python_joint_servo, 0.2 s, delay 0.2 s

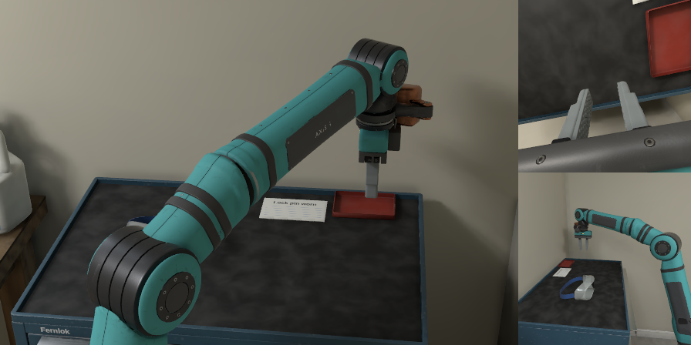R joints -58 17 65 0 98 58, 460 640 128, 0 -1 -100, 0 100 -1, 32. Camera 473 -690 905, -14 86 -49, 99 14 -3
arm.servo_j([-1.015, 0.293, 1.141, -0.006, 1.711, 1.015])
arm.gripper.move(0.032)

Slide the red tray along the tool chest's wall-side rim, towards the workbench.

arm.servo_j([-1.086, 0.432, 1.031, -0.002, 1.677, 1.086])
